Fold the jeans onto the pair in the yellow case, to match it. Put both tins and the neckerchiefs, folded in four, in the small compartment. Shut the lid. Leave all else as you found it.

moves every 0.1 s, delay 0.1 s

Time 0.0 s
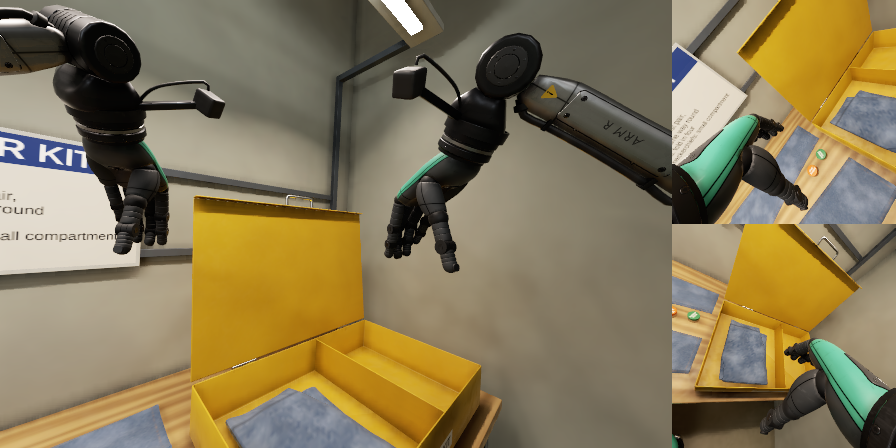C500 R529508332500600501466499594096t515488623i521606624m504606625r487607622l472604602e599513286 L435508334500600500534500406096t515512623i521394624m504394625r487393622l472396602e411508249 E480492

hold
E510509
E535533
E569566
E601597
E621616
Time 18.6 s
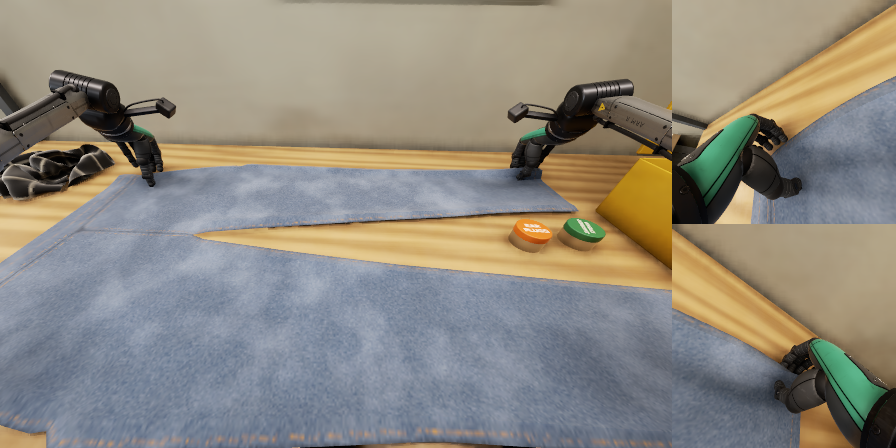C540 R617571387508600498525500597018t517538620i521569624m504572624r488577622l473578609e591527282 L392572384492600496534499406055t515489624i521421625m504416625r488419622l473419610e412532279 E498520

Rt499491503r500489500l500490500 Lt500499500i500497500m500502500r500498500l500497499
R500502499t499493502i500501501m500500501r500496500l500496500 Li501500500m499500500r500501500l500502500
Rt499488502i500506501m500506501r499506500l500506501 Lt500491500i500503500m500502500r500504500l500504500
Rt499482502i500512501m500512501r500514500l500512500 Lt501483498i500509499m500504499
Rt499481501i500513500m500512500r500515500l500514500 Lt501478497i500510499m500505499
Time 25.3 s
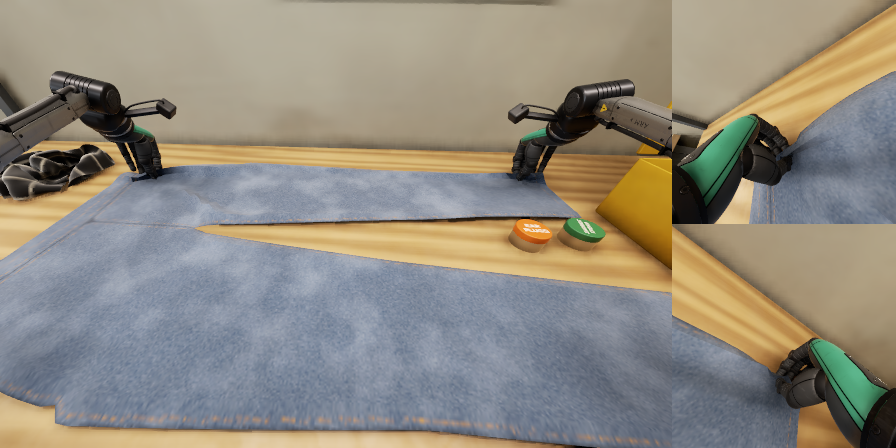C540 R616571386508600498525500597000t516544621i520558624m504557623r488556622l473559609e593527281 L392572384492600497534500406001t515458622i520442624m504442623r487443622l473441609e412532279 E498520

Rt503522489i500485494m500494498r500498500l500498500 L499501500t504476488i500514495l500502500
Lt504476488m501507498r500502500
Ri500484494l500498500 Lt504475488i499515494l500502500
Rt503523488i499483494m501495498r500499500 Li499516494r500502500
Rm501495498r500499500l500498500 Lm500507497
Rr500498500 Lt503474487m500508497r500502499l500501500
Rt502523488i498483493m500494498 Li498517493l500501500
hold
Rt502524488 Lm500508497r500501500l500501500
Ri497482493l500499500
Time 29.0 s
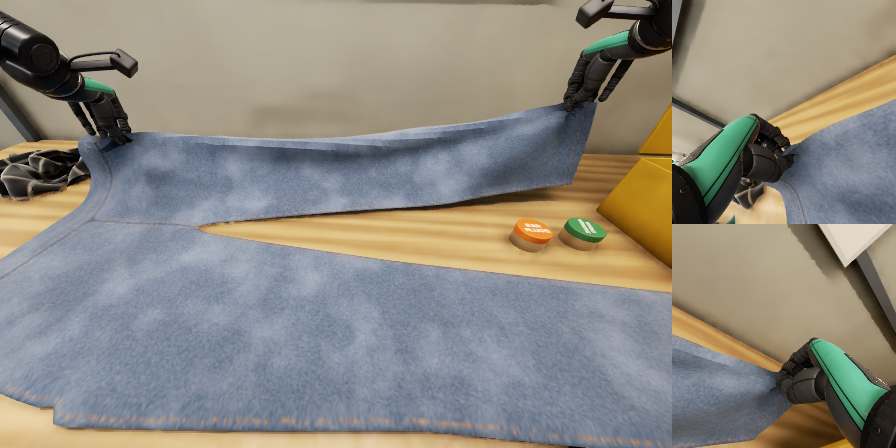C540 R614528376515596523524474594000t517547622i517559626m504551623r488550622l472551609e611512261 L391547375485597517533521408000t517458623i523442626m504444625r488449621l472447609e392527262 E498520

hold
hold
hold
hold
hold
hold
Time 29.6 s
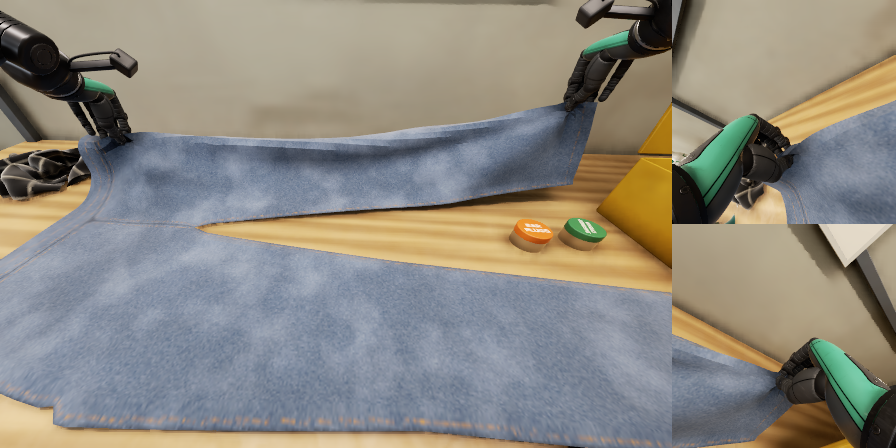C540 R614528376515596523524474594000t517547622i517559626m504551623r488550622l472551609e611512262 L391547375485597517533521408000t517458623i523442626m504444625r488449621l472447609e392527263 E498520

hold
hold
hold
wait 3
R499490493502500500500 L500495496501500500500
R498482487505500499500 L500492492503501501500
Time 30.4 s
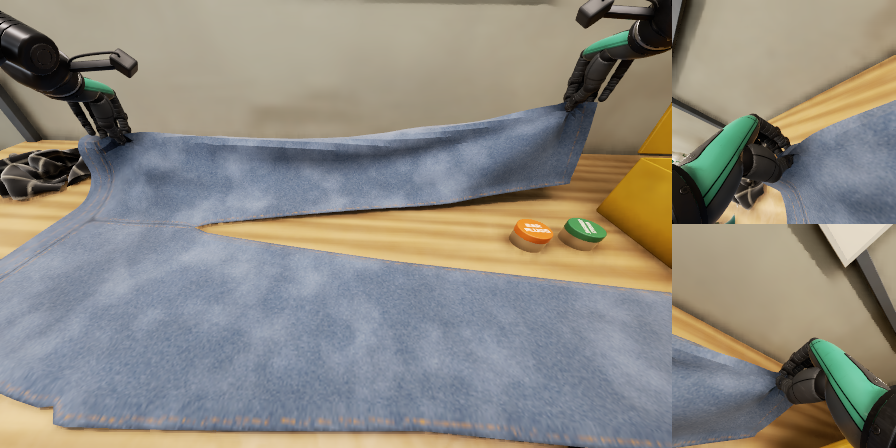C540 R614527375515596524524473593000t517547622i517559626m504551623r488550622l472551609e611512260 L391547374485597517533521408000t517458623i523442626m504444625r488449621l472447609e391527262 E498520

R498477483506500498500 L499489490504502501500
R498476483506500499500 L499490490504502501500
R498477484506500499500 L499491491504501501500
R498479485506500499500 L499491492504501501500
R498478484505500498500 L499490492504502501500
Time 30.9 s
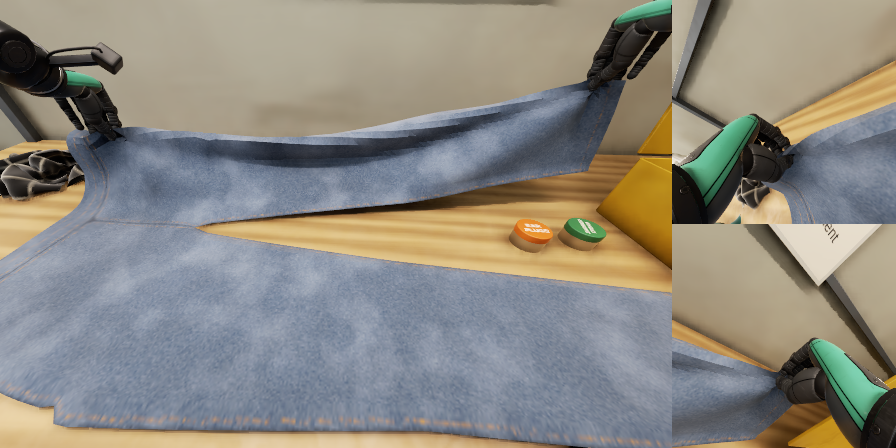C540 R613516367517592534523462590000t517547622i517559626m503551623r488550622l472551609e617513252 L391542370483596524530528409000t517457623i523442626m504444625r488449621l472447609e386528256 E498520

R497477484505500498500 L500490491504502501500
R497477484506500499500 L499491490504501501500
R498478484506500499500 L499491491504501501500
R498478484506500499500 L499490491504502501500
R498479485505500499500e504498490 L500490492503502501500
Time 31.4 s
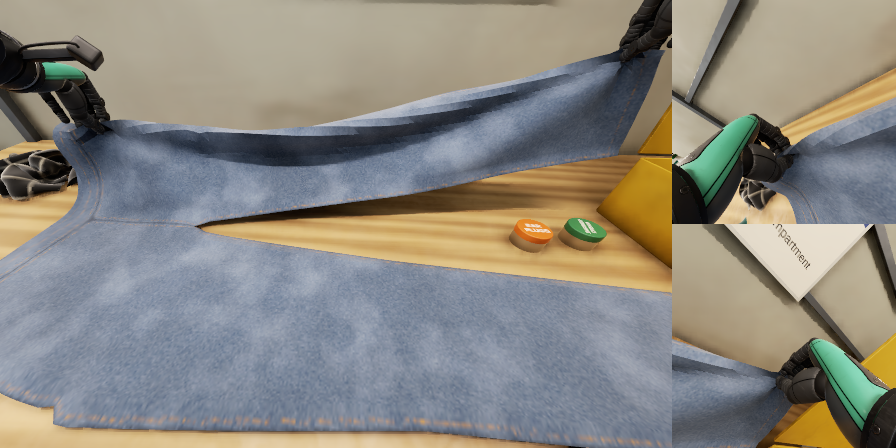C540 R611505360520588544522453585000t517547622i517559626m503551623r488550622l472551609e621513246 L391538366482593532526536410000t517457623i523442626m504444625r488449621l472447609e383528250 E498520

R499486490503500499500e503498491 L500494495502501501500
R500494496 Lt503472486
hold
hold
Lr500501500
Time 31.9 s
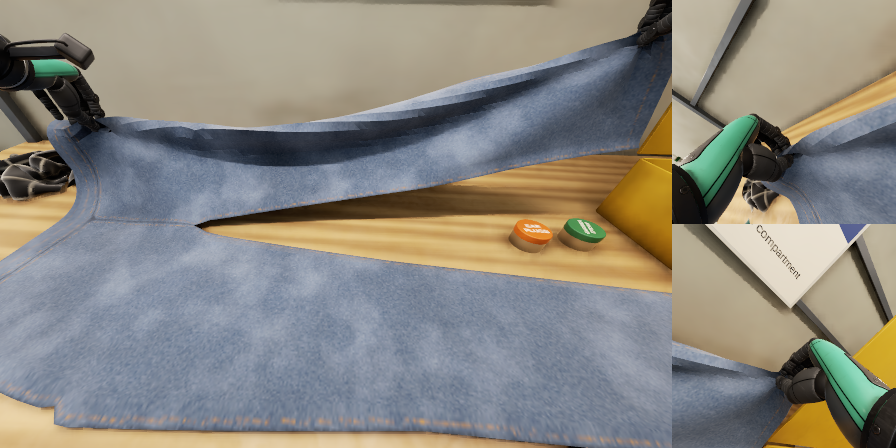C540 R611502358521587546521451584000t517547622i517559626m503551624r488550622l472551609e621513244 L391537365481592533525537411000t517457623i523441626m504444625r488449621l472447609e382528249 E498520

hold
hold
hold
L500499499
hold
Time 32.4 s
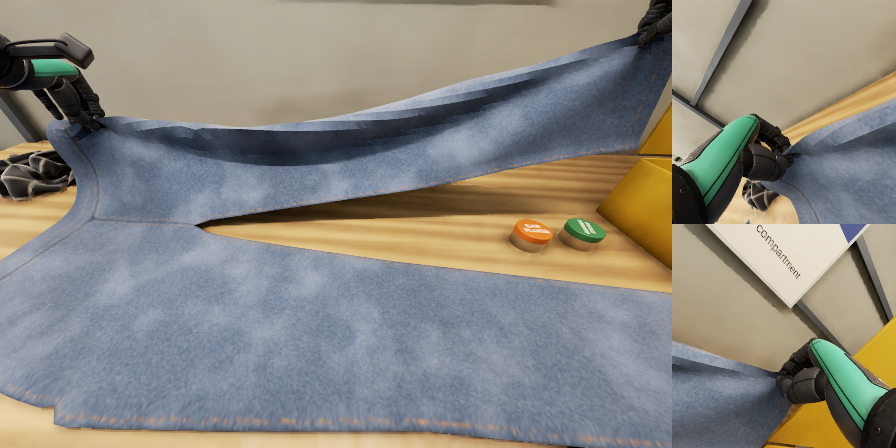C540 R611502358521587546521451584000t517547622i517559626m503551624r488550622l472551609e621513245 L391537365481592533525537411000t517457623i523441626m504444625r488449621l472447609e382528249 E498520

hold
hold
B497500500
B488501500
B473502500
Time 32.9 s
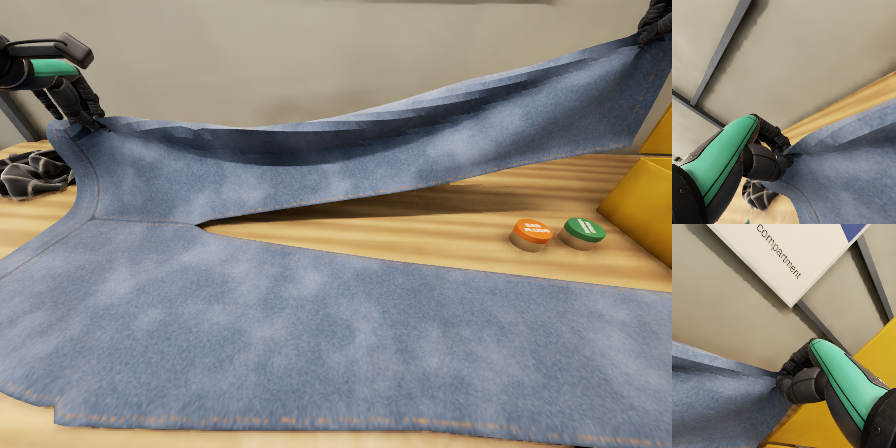C541 R611502358521587545521451585000t517547622i517559626m503551624r488550622l472551609e621513243 L391537364481593533525537410000t517457623i523441626m504444625r488449621l472447609e382528248 E498520

L499495495 B459503500
B449503501
B444504501
B442504501
B444504500
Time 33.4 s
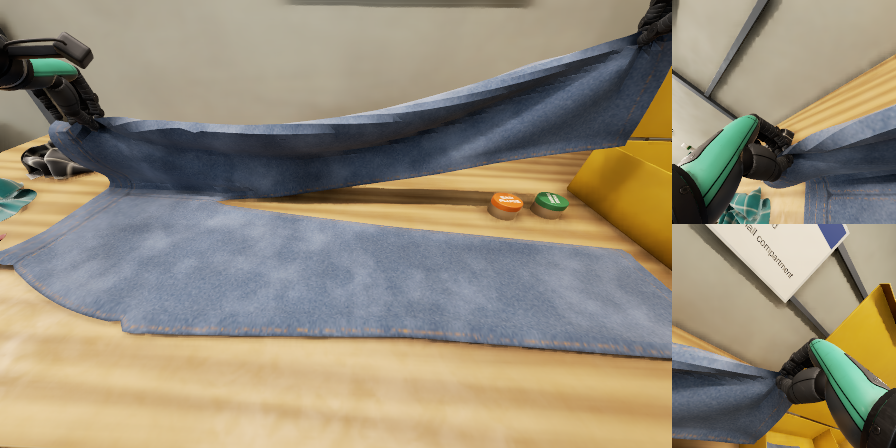C540 R611502358521587546521450584000t517547622i517559626m503551624r488550622l472551609e621513245 L391536365481592533525537411000t517457623i523441626m504444625r488450621l472447609e382528249 E498520

B450503500
B460503500
B473502501
hold
hold
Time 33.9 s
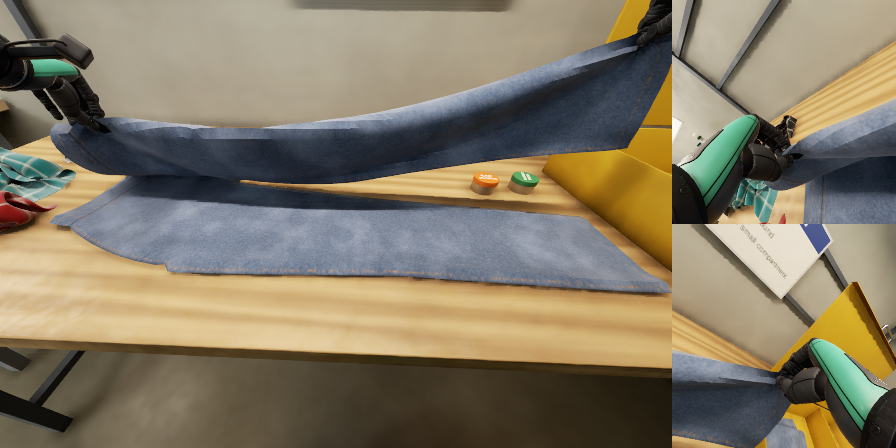C540 R611501358521586546521450584000t517547622i517559626m503551624r488550622l472551609e621513246 L391536365481592534525538411000t517457623i523441626m504444625r488450621l472447609e382529250 E498520

R501502504500500500500
hold
hold
hold
hold
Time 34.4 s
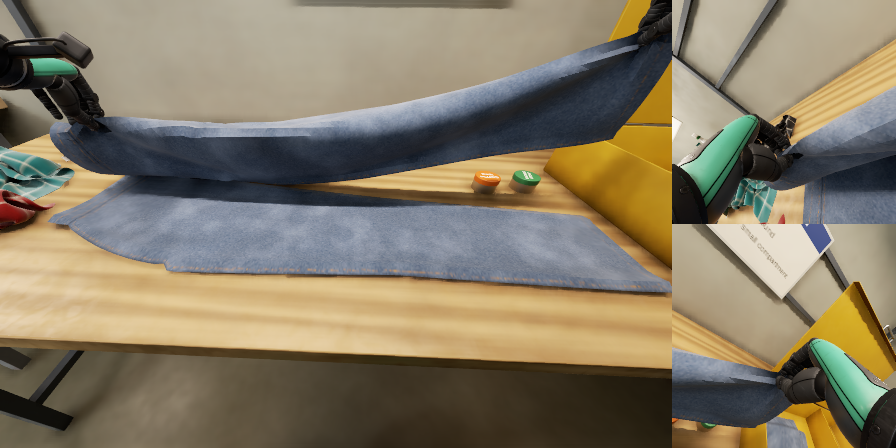C540 R611501357521586546521450584000t517547622i517559626m503551624r488550622l472551609e621513245 L391536365481592533525537411000t517457623i523441626m504444625r488450621l472447609e382528249 E498520

hold
L500499500
hold
hold
hold
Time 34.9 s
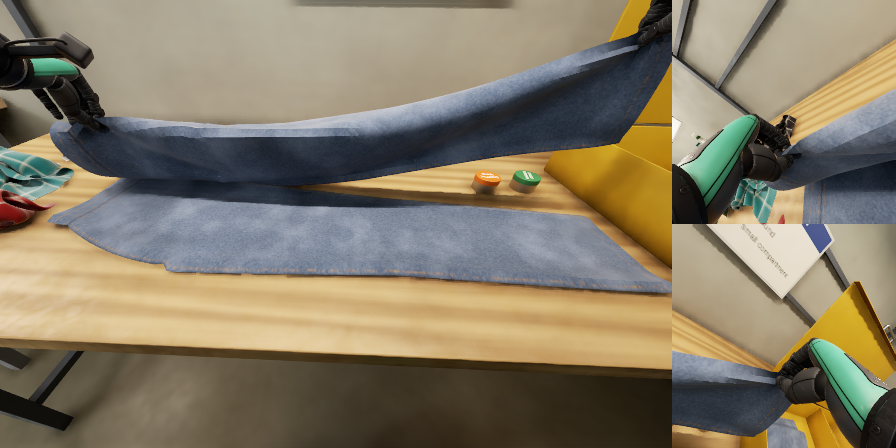C540 R611502357521586546521450584000t517547622i517559626m503551624r488550622l472551609e621513244 L391536365481592533525537411000t517457623i523441626m504444625r488450621l472447609e382528249 E498520

hold
hold
hold
hold
R500499499
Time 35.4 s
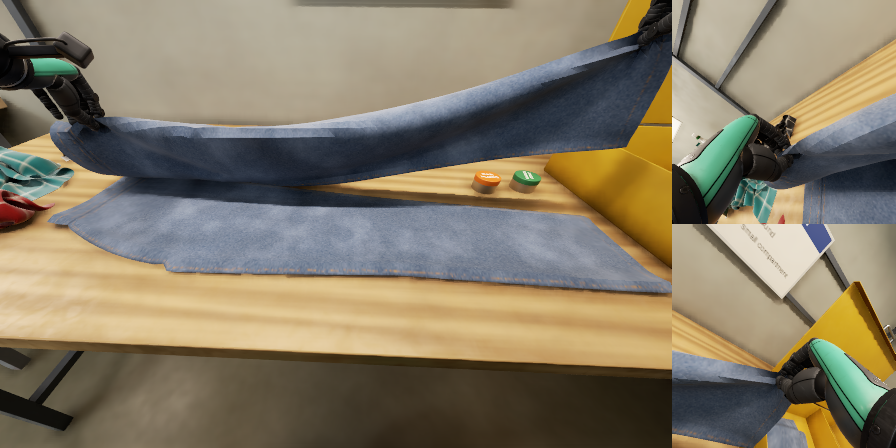C540 R611502357521586546521450584000t517547622i517559626m503551624r488550622l472551609e621513244 L391536365481592533525537411000t517457623i523441626m504444625r488450621l472447609e382528249 E498520

hold
hold
hold
hold
hold
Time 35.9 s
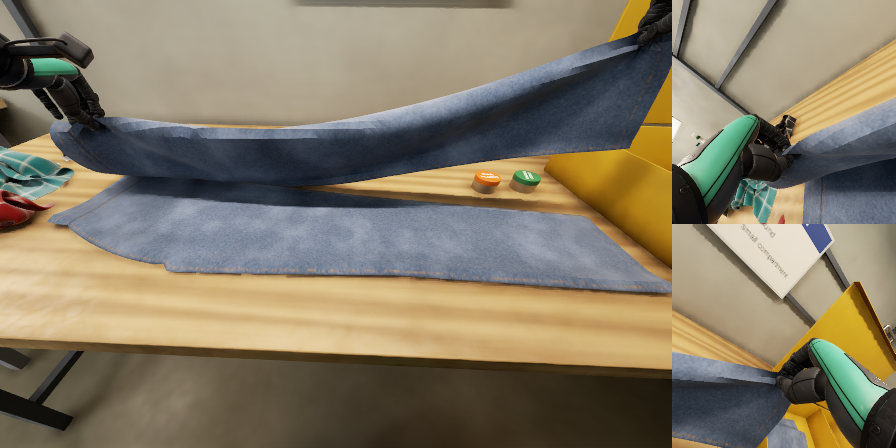C540 R611502357521586546521450584000t517547622i517559626m503551624r488550622l472551609e621513244 L391536365481592533525537411000t517457623i523441626m504444625r488450621l472447609e382528249 E498520

hold
hold
hold
hold
hold
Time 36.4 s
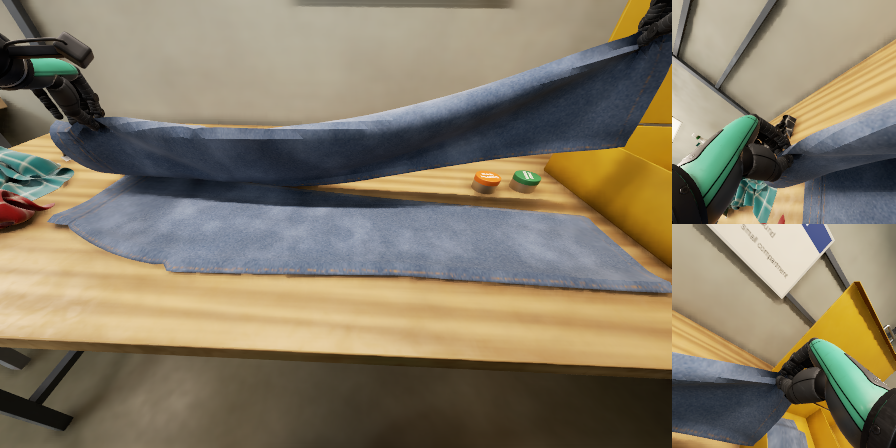C540 R611502357521586546521450584000t517547622i517559626m503551624r488550622l472551609e621513244 L391536365481592533525537411000t517457623i523441626m504444625r488450621l472447609e382528249 E498520

hold
hold
hold
hold
hold
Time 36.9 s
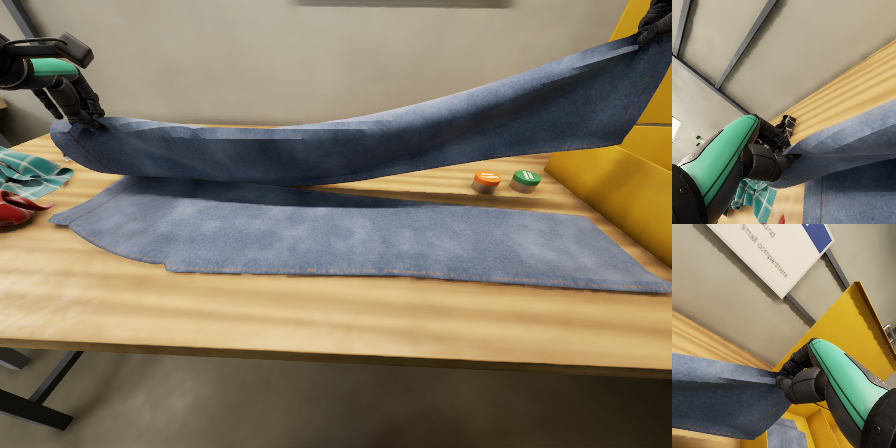C540 R611502357521586546521450584000t517547622i517559626m503551624r488550622l472551609e621513244 L391536365481592533525537411000t517457623i523441626m504444625r488450621l472447609e382528249 E498520

hold
hold
hold
hold
hold
hold
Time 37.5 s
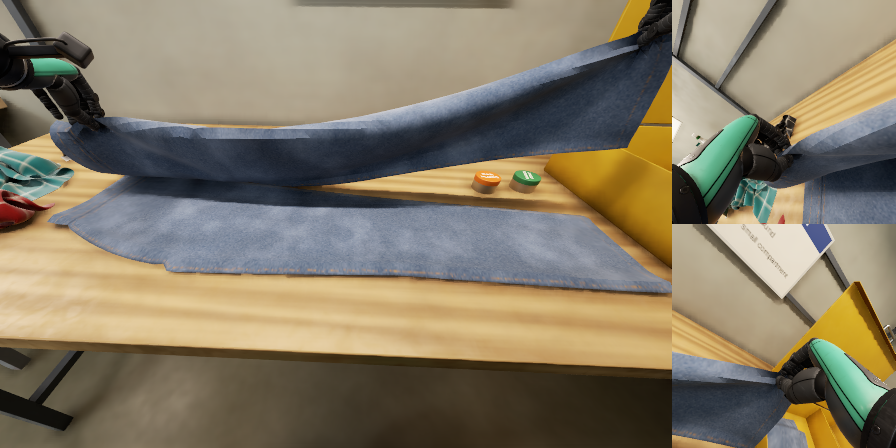C540 R611502357521586546521450584000t517547622i517559626m503551624r488550622l472551609e621513244 L391536365481592533525537411000t517457623i523441626m504444625r488450621l472447609e382528249 E498520

hold
R502510497 L500502496
R503522495 L500505494
R503527494 L500506493
R503526493 L500505493
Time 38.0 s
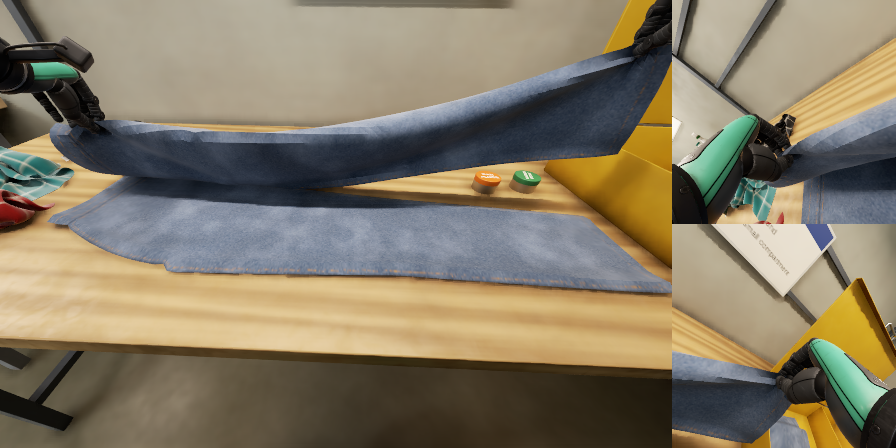C540 R612508356521586546521450584000t517547622i517559626m503551624r488550622l472551609e624517242 L391538363481592533525537411000t517457623i523441626m504444625r488450621l472447609e381529247 E498520

R503525493 L499505493
R503525493 L499506493
R502524493 L499506494
R502523494 L499506494
R502521493500499500500 L499505494501501500500
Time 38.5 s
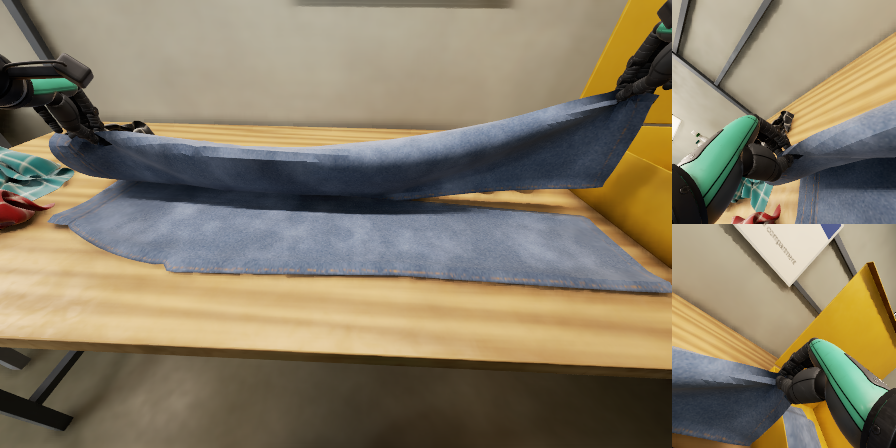C540 R613521353521586546521450584000t517547622i517559626m503551624r488550622l472551609e627524236 L391542360481592533525537411000t517457623i523441626m504444625r488450621l472447609e379530244 E498520

R503521492501498501500 L499505494502502500500
R502519492501498501500 L499505493503502500500
R502519492501498501500 L499506493503502499500
R502519493501497501500 L499506494503503499500t502472485
R502519492 L499505495503503500500
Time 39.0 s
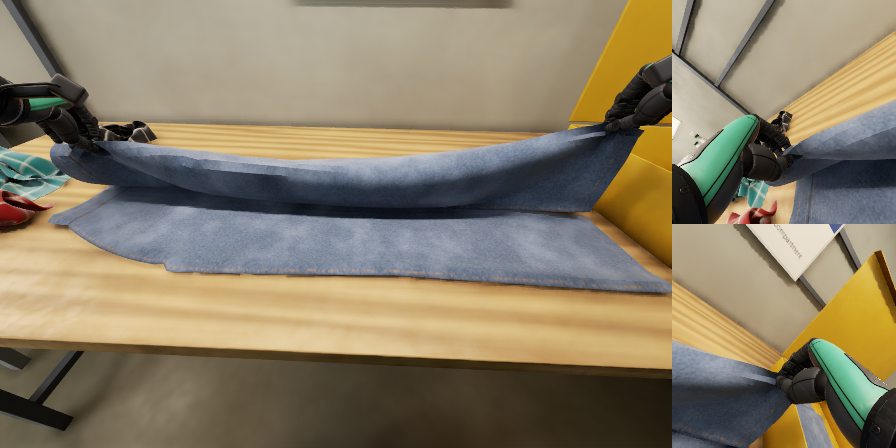C540 R614532350518586548519449584000t517547622i517559626m503551624r488550622l472551609e629530229 L391545357483591538522541411000t517457623i523441626m504444625r488450621l472447609e377532238 E498520

R502518492501498500500 L499505495503502500500
R501517492501498500500 L499506494503502500500
R501516492501498501500 L499505494504502500500
R501514492501498501500 L499505495503502500500
R501508494 L499503497502502500500
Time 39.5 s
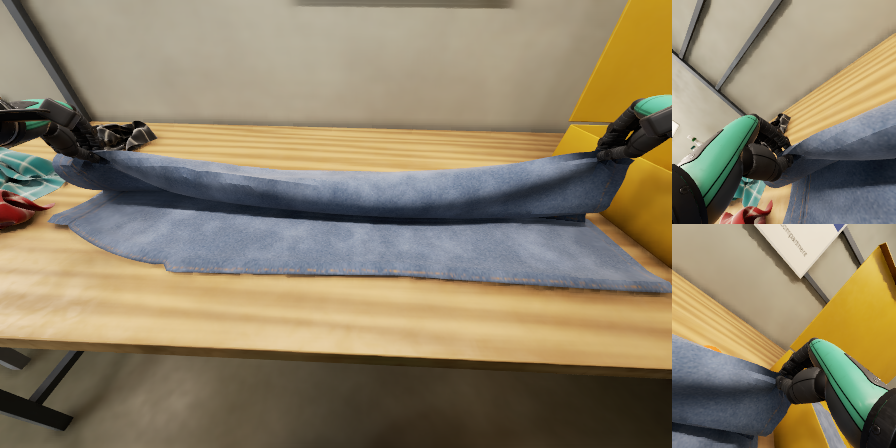C540 R614542346515585551516447583000t517547622i517559626m503551624r488550622l472551609e630535222 L391548355485589544518546413000t517457623i523441626m504444625r488450621l472447609e375533232 E498520

R501503498500499500500
hold
hold
R500499499
hold
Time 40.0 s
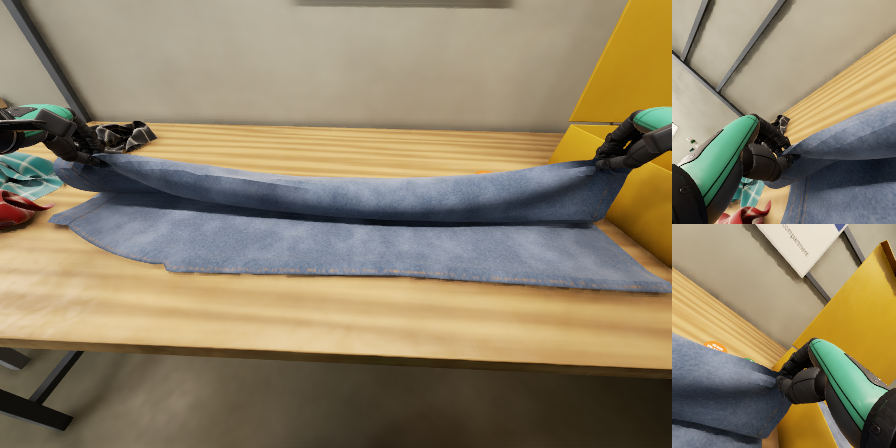C540 R614544345515585551515447584000t517547622i517559626m503551624r488550622l472551609e630535221 L391549354485588545517547413000t517457623i523441626m504444625r488450621l472447609e375533232 E498520

hold
hold
hold
hold
hold
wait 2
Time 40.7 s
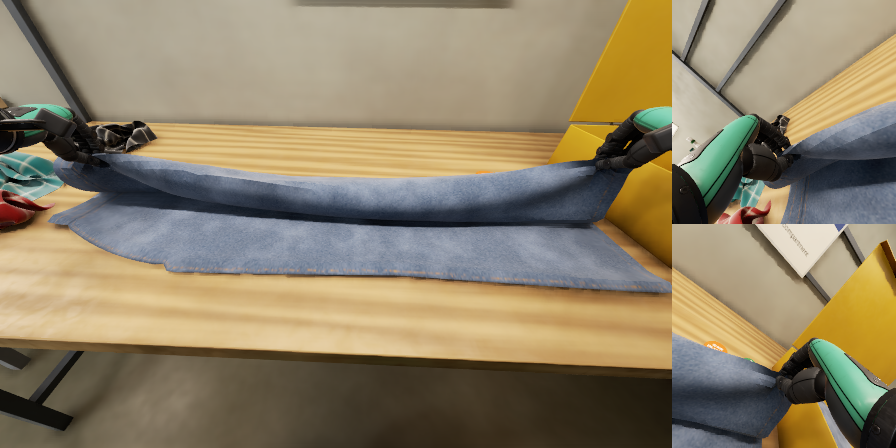C540 R614544345515585551515447584000t517547622i517559626m503551624r488550622l472551609e630535221 L391549355485588545517547413000t517457623i523441626m504444625r488450621l472447609e375533232 E498520

hold
R500501491503500500500 L498501495503500500500
R501504481505499499500e499516477 L498504491505500501500
R501505476506499499500e498520473 L497505488506501501500
R501505477506499499500e496519475 L498505489507501501500
R501506478505499499500 L497506489507501501500
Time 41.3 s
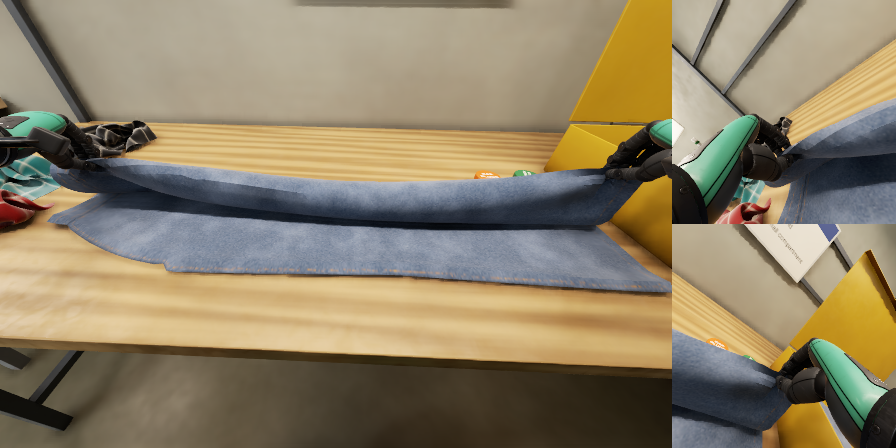C540 R614546337515580558514440579000t517547622i517559626m503551624r488550622l472551609e629542211 L390551351485584552516554418000t517457623i523441626m504444625r488450621l472447609e373534225 E498520

R501507478505499499500 L498506489506501501500i497521491
R501506478505499499500 L498506489506501502500
R501506478505499499500 L497506489507501502500t502472485
R501506477506499499500 L497506489507501501500i494520492
R501505479505499500500e488517473 L498505490506501501500l500501500
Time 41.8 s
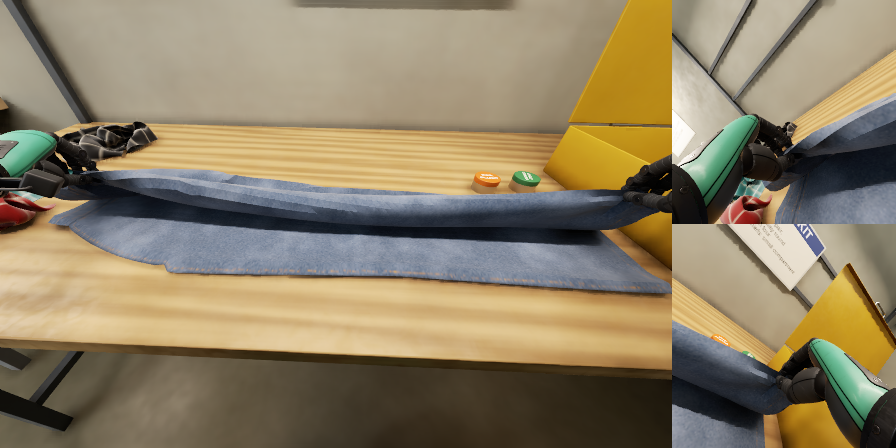C540 R615549326516574566511433573000t517547622i517559626m503551624r488550622l472551609e624551196 L389554346484576562513564425000t519457623i526441626m505444625r488450621l472447609e372533216 E498520

R501503486503499500500 L499503493m500510495
Li496522491m500509496
hold
hold
hold
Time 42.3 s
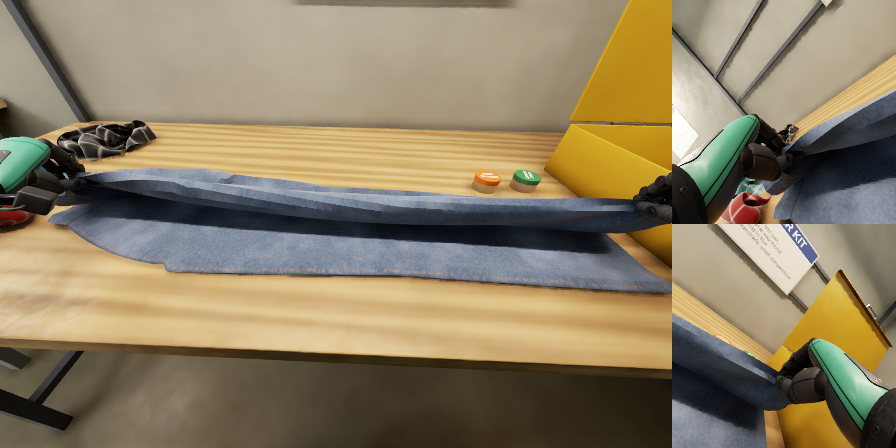C540 R614550322515572568510431571000t517547622i517559626m503551624r488550622l472551609e622553192 L389555344484574565512567426000t517456623i516441626m504446625r488450621l472448609e372533214 E498520

hold
hold
hold
hold
hold
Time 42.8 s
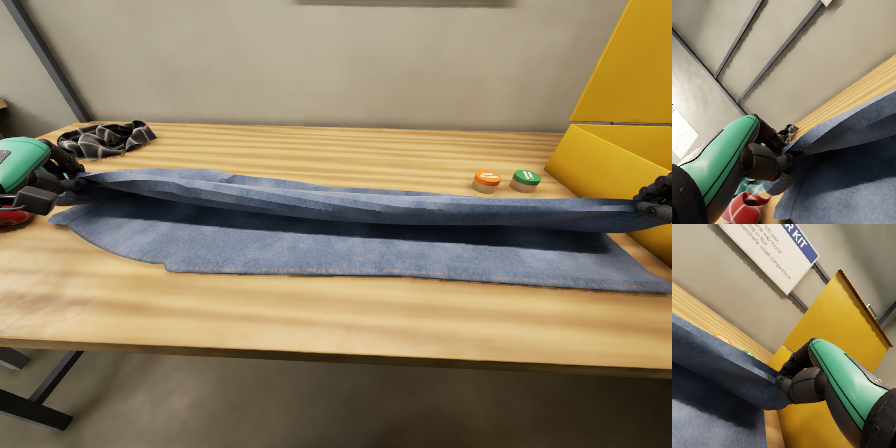C540 R614550322515572568510431571000t517547622i517559626m503551624r488550622l472551609e622553192 L389555344484575565512567426000t517456623i516441626m504446625r488450621l472448609e372533214 E498520

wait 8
R501502495499500500500 L498502497
R501505490497500500500 L498505495
R501506487497501500500 L498507494
R501507488497501501500 L498507494
R501508489496500501500 L498507494
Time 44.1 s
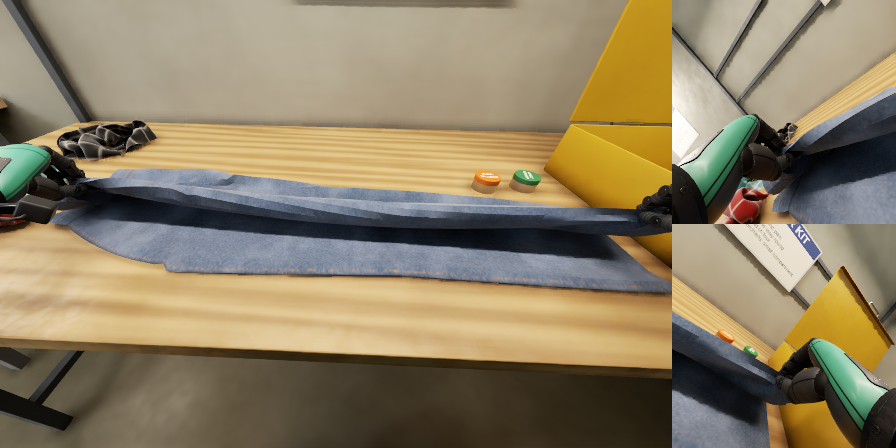C540 R614552318515575565511434574000t517547622i517559626m503551624r488550622l472551609e621553188 L389557342484575565512567426000t517456623i516441626m504445625r488450621l472448609e372533212 E498520

R501509489496500500500 L499507494r500501500
R501509489496500500500 L499507495
R501509489496500501500e495501490 L499507495
R501510490496500501500 L498507495
R501511490496501501500 L498507495499501500500
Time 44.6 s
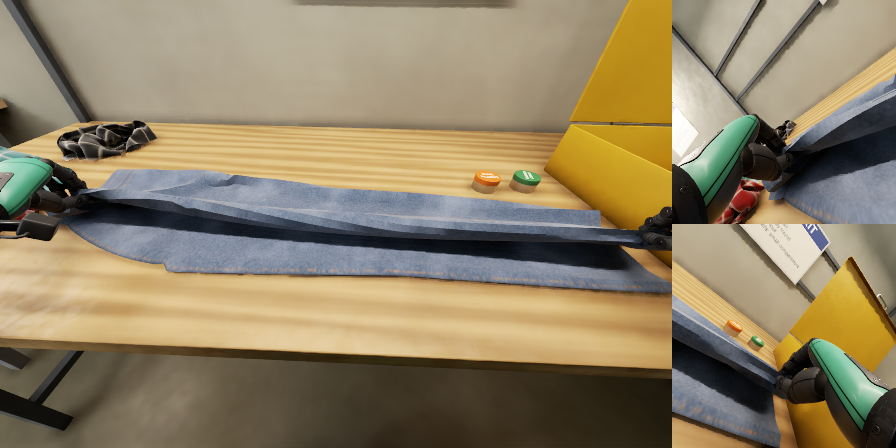C540 R614558313514579559511439579000t517547622i517560626m503551624r488550622l472551609e618552183 L389561340484574565512567426000t517456623i516441626m504445625r488451621l472448609e373533210 E498520

R501513491495501500500 L498508496
R500514491495500500500 L499508496498501499500
R501515491495500501500 L499507496498501499500
R501514492495500501500 L499506496498501500500
R501509495 L499504497
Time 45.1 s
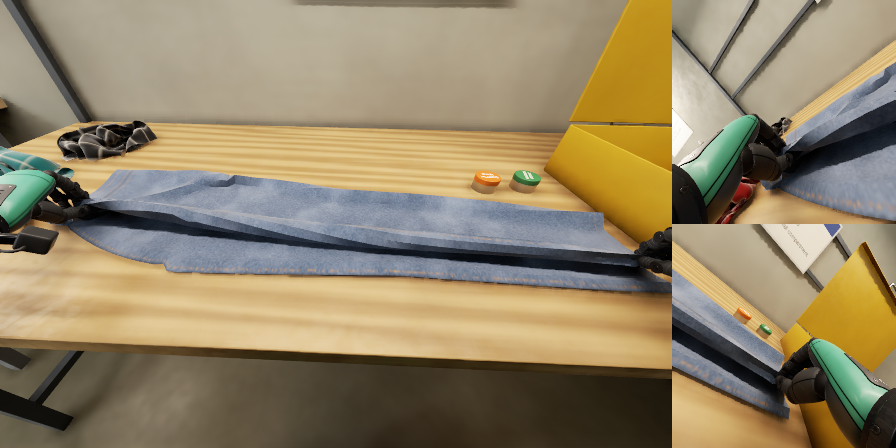C540 R614565308513584553512446583000t517547622i517560626m503551624r488550622l472551609e617550179 L389565338486576563510564424000t517456623i516441626m504445625r488451621l472448609e373532209 E498520

Re499501499 L499502499
L499501499500500500500
hold
hold
hold
hold
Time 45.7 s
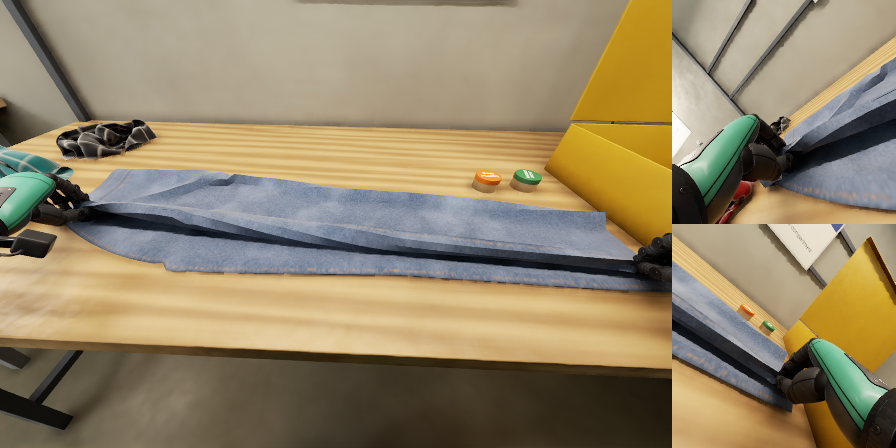C540 R614566308513585552512447584000t517547622i517560626m503551624r488550622l472551609e617550179 L389566338486577563510564424000t517456623i516441626m504445625r488451621l472448609e373532208 E498520

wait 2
Rt502524487 L500499500t502473486
R500499500t501515492i503482493m501498498r500502500l500503500 Lt501482492i504518493m501506497r499497500l500498500
R499499500t499498500i503493497m501505501r500508500l499507500 Lt499499499i504508497m501498499r499492501l500494500
Rt497490503i503497499m500506502l500508500 L500499500t497507502i504503499m500497500r500492500
R499499500t496483503i502503499m500512502r500510500l500510500 L500498500t496514502i502496499m500492500r501492500l500488500
Rt496487502i502501499m500506501r500504500l501505500 L501498500t496510501i501498499m500496500r500496500l500495500
R499498500t499489500i501507500m500507500r500507500l500507500 L501498500t498511500i501493500m500493500r500493500l500493500
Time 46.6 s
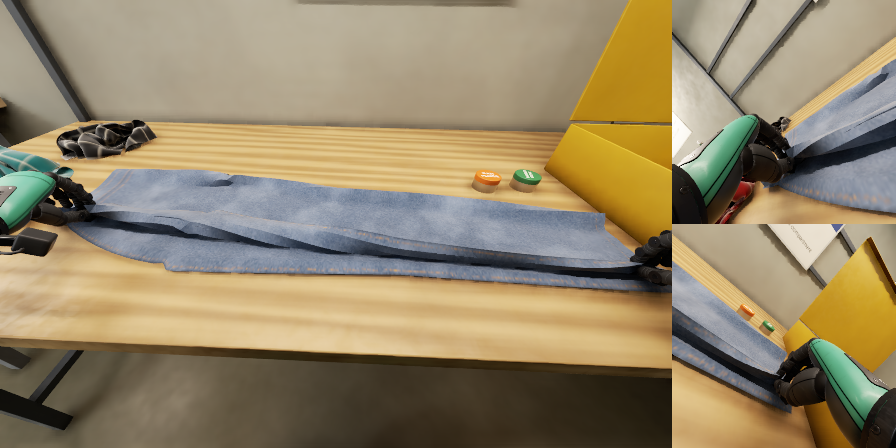C540 R614566308513585552512447584010t515535624i520559625m504560625r488560622l472561609e617550179 L389565338486577563510564424010t516465625i521440625m504440625r488441621l472439609e373532208 E498520

R499498500t500498500i500502500m500501500r500502500l500502500 L501498500t500502500i500498500m500499500r500497500l500498500
R499498500t500496500i500506501m500505500r500507500l500507500 L501498499t500505500i500494501m500494501r500492500l500493500
R499497499t500499500i500503500m500502500r500503500l501503500 L501498499t501501500i500497500m500498500r500496500l500496500
R500497499t500493500i500508500m500507500r500508500l501508500 L501497499t500507500i500492500m500492500r500492500l501492500
R500497499t500499500i500501500m500501500r500501500l500501500 L501496499t500501500i500499500m500499500r500499500l500498500
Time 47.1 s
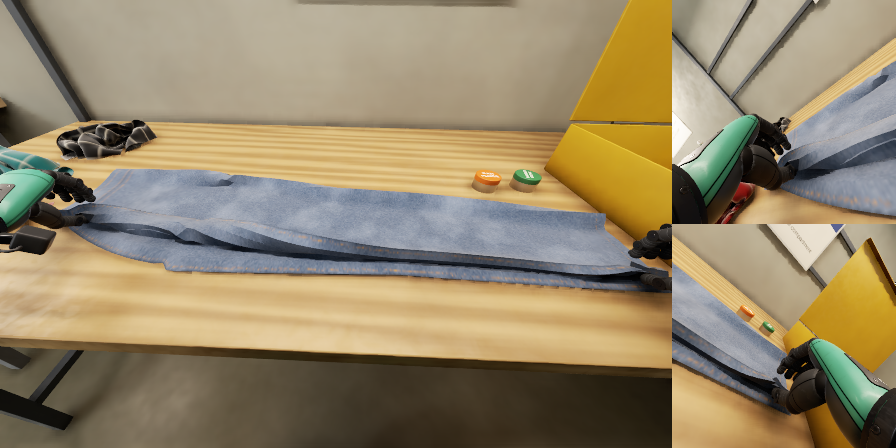C540 R613565308513585552512447584023t515528624i521566625m504566625r488567622l473568609e617550179 L390564338486577563510564424024t515473625i521434625m504434625r488433621l472431609e373532208 E498520

R500496498497500501500t500494500i500506500m500506500r500506500l500506500 L501496498498500499500t500506500i500494500m500494500r500495500l500494500
R500495497495500501500t500498500i500501500m500502500r500501500l500502500 L500495495496500499500t500502500i500499500m500498500r500498500l500498500
R500493495494500501500t500493500i500507500m500507500r500507500l500507500 L499494492495501499500t500506500i500493500m500493500r500493500l500494500
R500492494494500502500t500498500i500501500m500501500r500501500l500501500 L499493490494501499500t500501500i500499500m500499500r500499500l500499500
R500490494494500502500t500494500i500506500m500506500r500506500l500505500 L499491490494500498500t500505500i500495500m500495500r500495500l500495500
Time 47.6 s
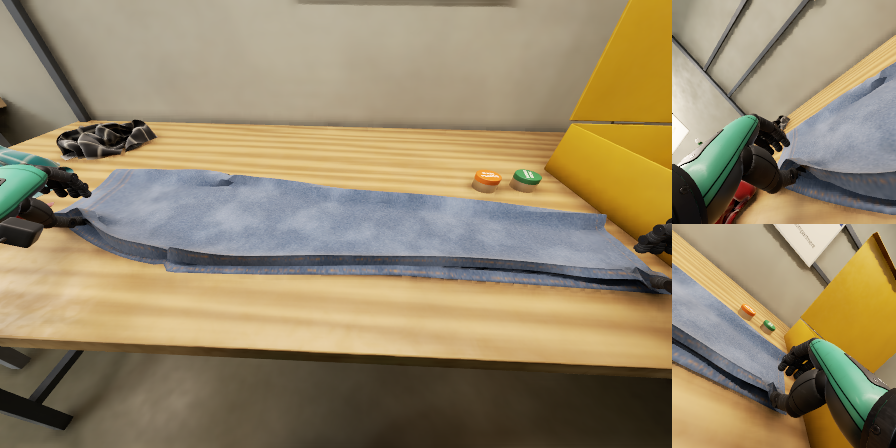C540 R613562306511588546513453587037t515521625i521573626m504573626r488574622l473576609e618547180 L390562335488580558510559420038t515479625i521427625m504426625r488426622l472424610e373531206 E498520

R500489496494499502500t500499500i500501500m500501500r500501500l500501500e504496506 L500490490495500498500t500502500i500499500m500499500r500499500l500499500
R500486498494499502500t501495500i500505500m500505500r500505500l500506500e505498510 L500487492493501498500t500506500i500495500m500495500r500495500l500495500e500499495
R500483499493500502500t501498500i500501500m500501500r500501500l500502500 L499483494491501498500t500502500i500499500m500499500r500499500l500499500
R499480500493500502500t500495500i500505500m500505500r500505500l500505500 L499480495490500498500t500505500i500495500m500495500r500495500l500495499
R499475502493500502500t500498500i500502500m500501500r500502500l500501500 L499475496489500498500t500501500i500498500m500499500r500498500l500498499
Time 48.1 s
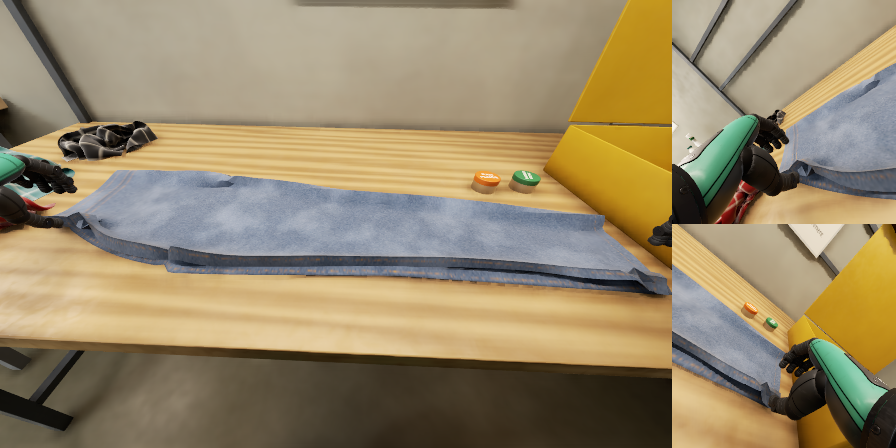C540 R613556304508594535514465593046t515516625i521577626m504577626r488578622l472580609e622544186 L390555330491588547512548413046t515484625i521423625m504423625r488422622l472420610e373530205 E498520

R498472502493500502500t500495500i500505500m500505500r500505500l500504500 L500471496489501497500t500505500i500495500m500495500r500495500l500495500
R497469502493499502500t500498500i500502500m500502500r500502500l500501500 L500468496490501497500t501502500i500498500m500498500r500498500l500498500
R497465502494499502500t500495500i500504500m500505500r500504500l500504500e510491530 L500465497490500497500t501505500i500496500m500495500r500496500l501496500
R497465502494500502500t500497500e509491532 L500465497490500498500r500497500
R498478502 L500478498494501499500l500498500
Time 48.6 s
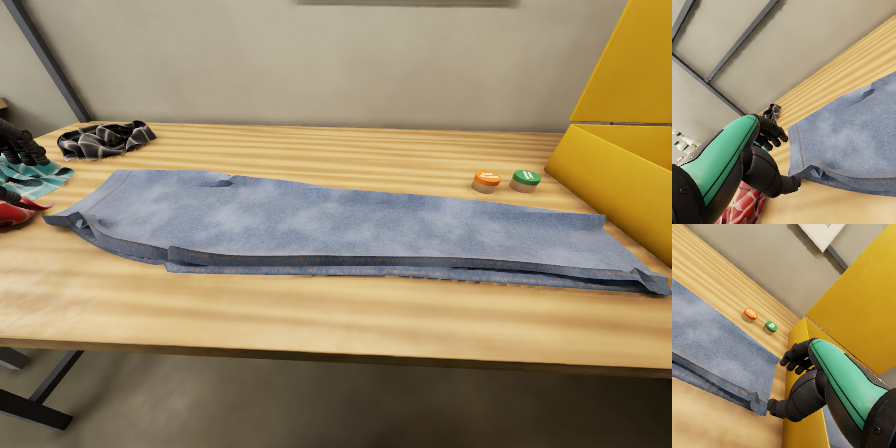C540 R612539304504597523514477596057t515511625i521583626m504583626r488583622l472585609e627539200 L389539328496596529513529405057t515489625i521418625m504417626r487417622l472414609e373530215 E498520

L500492499t500501500
R500499499
R500499499500500500500
hold
L500499500
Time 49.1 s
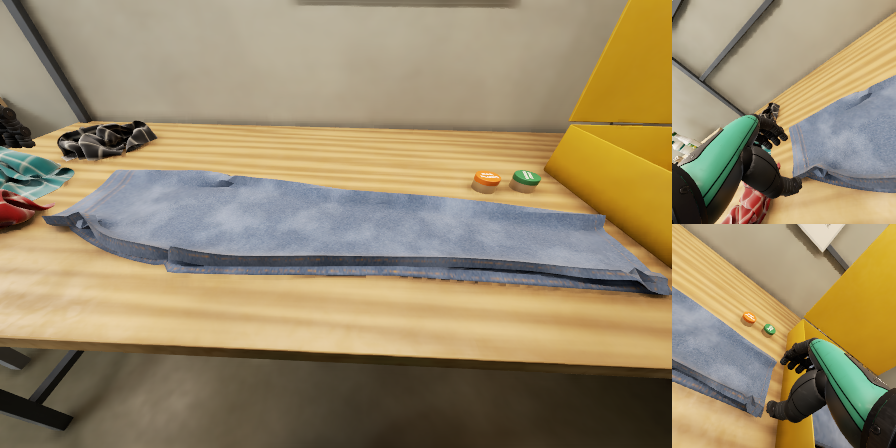C540 R611536304503598521514479597059t515510625i521584626m504584626r488584622l472587609e628538202 L390536327496597526512526404060t515491625i521416625m504415625r487415622l472413609e373530217 E498520

R500495499e499488494 L500494499e500495499
R501487498e499472487 L500486498e500487498
R501479497501500500500e499459484 L500478497e501478497
R500474497e499455486 L500474498501500500500e501475498
R500472499e500457490 L500472499e501477500
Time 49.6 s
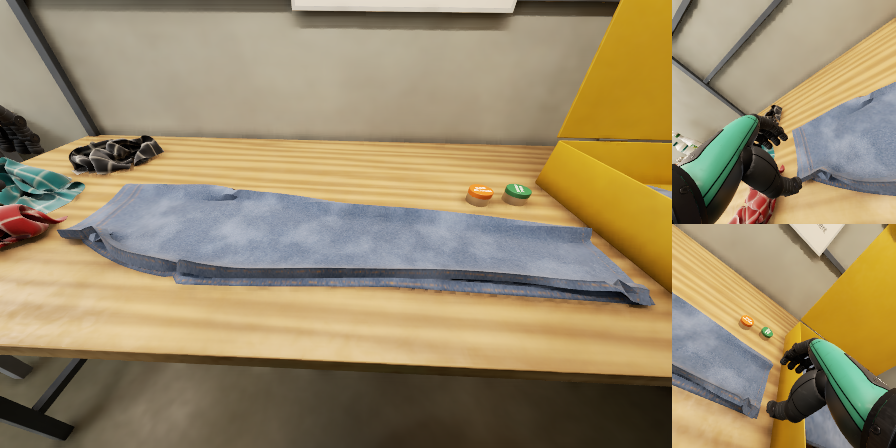C538 R611537308503598522514478597059t515510625i521584626m504584626r488584622l472587609e627533201 L389536331496596527512527405060t515491625i521416625m504415625r487415622l472413609e373532221 E498520

R500479500e500466493 L500479500e501481501
R500483501e500473494 L500483501e501484500
R500485500e500476495 L500485501e501485500
R500485500e501477496 L500484500e501486500
R500484500e501476496 L500484499e501486500
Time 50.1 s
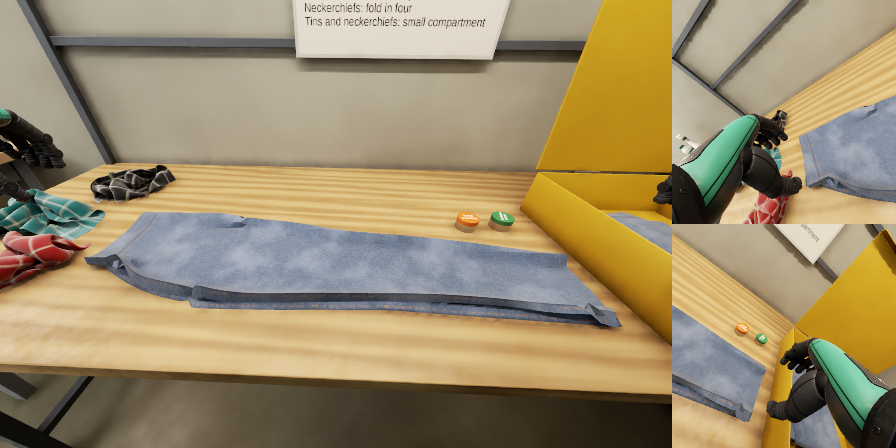C534 R611539314503598521514479597059t515510625i521584626m504584626r488584622l472587609e627529205 L389538337496596527512527405060t515491625i521416625m504415625r487415622l472413609e373535227 E498520

R500484500e501474495 L500484500e501484500
R500482500e501471495 L500482500e502483501
R500480500e500468496 L500480501e502482502
R500482501e500469497 L500482501e502483502
R499483501e500470497 L500483501499500500500e502485503
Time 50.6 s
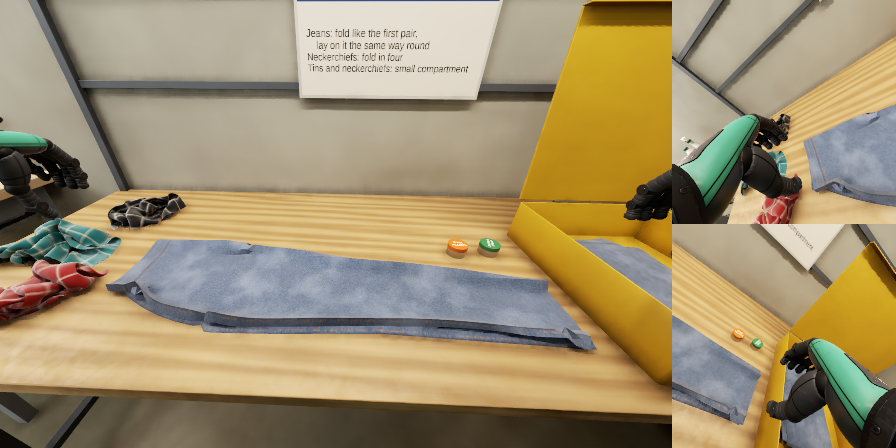C531 R611543321503598521514479597059t515510625i521584626m504584626r488584622l472587609e627528210 L389542344496596527513527405060t515491625i521416625m504415625r487415622l472413609e374541234 E498520

R499485501500500500500e500470497 L500487501e503486502
R500491501e499471496 L500493501e502489500
R501498501e498481497 L500499501
R500501501500500500500e499494498
Re499499501
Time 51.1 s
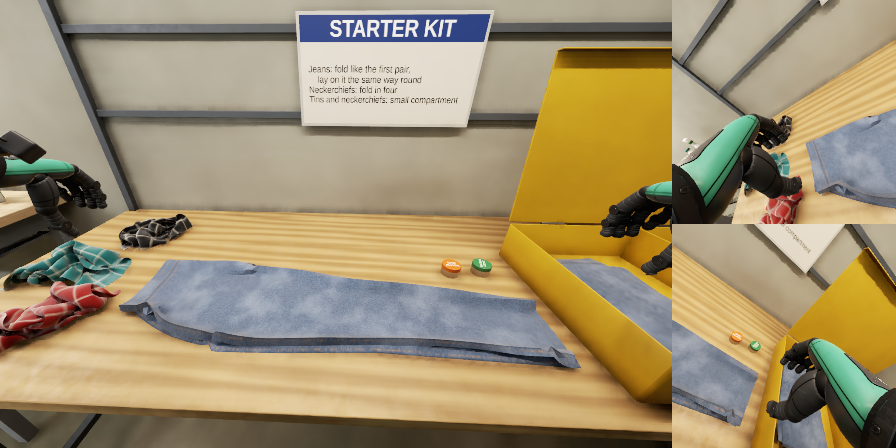C529 R611548326503598521514479597059t515510625i521584626m504584626r488584622l472587609e627525213 L388548348497597526513526404060t515491625i521416625m504415625r487415622l472413609e374545238 E498520

hold
hold
R501498498500500500500 B500499500
B504492498
L501499500 B510482496
